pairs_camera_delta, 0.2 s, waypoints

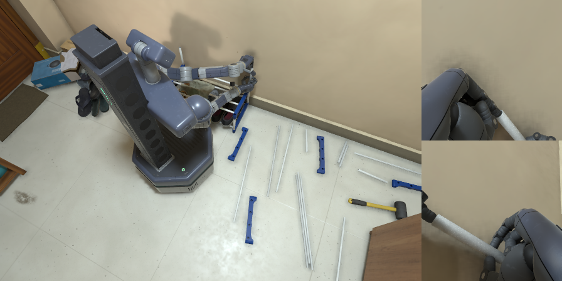R 277 -434 1666, 35 -85 41, 94 30 -18, 4, tips 18 32 107, 18 56 109, 6 45 62, -10 43 56, -22 42 51. L 260 -471 1570, 35 12 93, -40 92 3, 0, tips 21 -44 80, 17 -49 125, 7 -43 74, -10 -40 66, -22 -38 60. Base. Camera 1586, -5 -48 -88

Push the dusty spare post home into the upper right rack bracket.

R: position x=+0 y=+1 z=+1 rotation rx=+0.0 ry=-0.1 rz=+0.0 grip=+1 thumb thumb_x=+0 thumb_y=-2 thumb_z=+0 index index_x=+0 index_y=+1 index_z=+0 middle middle_x=+0 middle_y=+0 middle_z=+0 ring ring_x=+0 ring_y=-1 ring_z=+0 little little_x=+0 little_y=+0 little_z=+0 | L: position x=-2 y=+2 z=+5 rotation rx=-0.3 ry=-0.4 rz=+0.2 thumb thumb_x=+1 thumb_y=+0 thumb_z=+0 index index_x=+0 index_y=+2 index_z=+0 middle middle_x=+0 middle_y=+0 middle_z=+0 ring ring_x=+0 ring_y=+0 ring_z=+0 little little_x=+0 little_y=+0 little_z=+1 | base forward=+0 left=+0 turn_left=+0.0
